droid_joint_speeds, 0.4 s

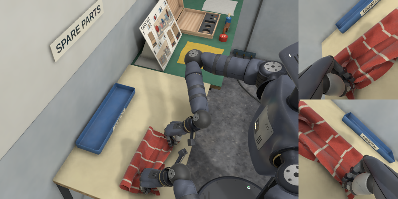R joints 80 28 -103 127 -143 95 -68, 429 -62 20, 1 0 -100, 99 -16 1, 0, tips 15 39 125, 21 50 125, 4 48 126, -13 46 122, -28 49 109. L joints 62 51 -79 122 38 -69 60, 494 144 22, 1 0 -100, -96 27 -1, 0, tips 15 -38 125, 23 -50 126, 3 -49 126, -12 -47 122, -27 -49 109. Torso joints 643. Base. Camera 437 611 1015, 10 -68 -73, -99 -14 0

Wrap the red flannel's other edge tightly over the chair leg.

[0.05, 0.02, 0.05, 0.00, 0.07, -0.01, -0.05, 1.00, 0.000, 0.000, 0.000, 0.000, 0.000, 0.000, 0.000, 0.000, 0.000, 0.000, 0.000, 0.000, 0.000, 0.000, 0.000, 0.01, 0.11, 0.04, 0.08, 0.07, 0.00, -0.04, 1.00, 0.000, 0.000, 0.000, 0.000, 0.000, 0.000, 0.000, 0.000, 0.000, 0.000, 0.000, 0.000, 0.000, 0.000, 0.000, 0.000, 0.000, 0.000, 0.000]
